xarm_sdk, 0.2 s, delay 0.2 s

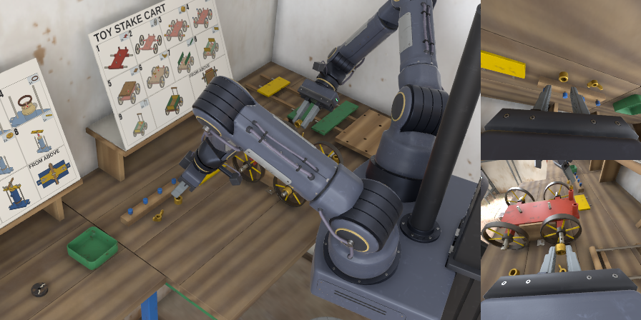R 395 -340 879, 18 80 -57, 97 -23 -2, 19. L 561 52 854, 51 3 -86, -8 100 -2, 37. Base. Camera -80 1102 1967, 32 -70 -64, -89 -46 6
right.set_servo_cartesian([395.5, -339.9, 879.4, -178.0, -55.2, 75.0])
right.set_gripper_position(151)
left.set_servo_cartesian([560.6, 52.2, 853.7, -178.9, 30.9, -174.7])
left.set_gripper_position(290)
base.move(0.0, 0.0, 0.0)

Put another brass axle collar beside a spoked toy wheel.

right.set_servo_cartesian([400.3, -339.4, 880.4, -179.7, -57.2, 77.8])
right.set_gripper_position(0)
left.set_servo_cartesian([566.3, 53.6, 852.5, -180.2, 33.0, -177.1])
